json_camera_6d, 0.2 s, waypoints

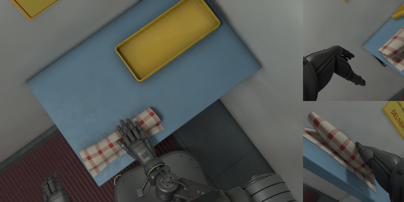R -59 135 1283, -25 -25 93, -51 -79 -35, 23, tips 45 88 61, 23 120 82, 4 127 88, -15 122 82, -33 104 71. L -265 258 1184, -25 -27 93, 43 83 36, 74, tips 13 5 105, 17 -81 107, 3 -83 105, -11 -83 102, -23 -82 89. Base. Camera 1296, -1 -12 -99
{"right": {"position": [-0.059, 0.135, 1.283], "rotation": [-0.823, 0.564, -0.071, -0.509, -0.787, -0.348], "gripper": 0.023, "thumb": [0.045, 0.088, 0.061], "index": [0.023, 0.120, 0.082], "middle": [0.004, 0.127, 0.088], "ring": [-0.015, 0.122, 0.082], "little": [-0.033, 0.104, 0.071]}, "left": {"position": [-0.265, 0.258, 1.184], "rotation": [0.868, -0.488, 0.090, 0.430, 0.830, 0.355], "gripper": 0.074, "thumb": [0.013, 0.005, 0.105], "index": [0.017, -0.081, 0.107], "middle": [0.003, -0.083, 0.105], "ring": [-0.011, -0.083, 0.102], "little": [-0.023, -0.082, 0.089]}, "base": [0.000, 0.000, 0.000]}

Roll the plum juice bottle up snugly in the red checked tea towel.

{"right": {"position": [-0.033, 0.171, 1.279], "rotation": [-0.826, 0.560, -0.064, -0.510, -0.790, -0.340], "gripper": 0.025, "thumb": [0.046, 0.087, 0.064], "index": [0.023, 0.122, 0.079], "middle": [0.004, 0.130, 0.084], "ring": [-0.015, 0.122, 0.082], "little": [-0.033, 0.103, 0.072]}, "left": {"position": [-0.265, 0.258, 1.184], "rotation": [0.868, -0.489, 0.091, 0.430, 0.830, 0.356], "gripper": 0.075, "thumb": [0.013, 0.005, 0.104], "index": [0.017, -0.084, 0.105], "middle": [0.004, -0.083, 0.105], "ring": [-0.011, -0.083, 0.103], "little": [-0.024, -0.082, 0.089]}, "base": [0.000, 0.000, 0.000]}
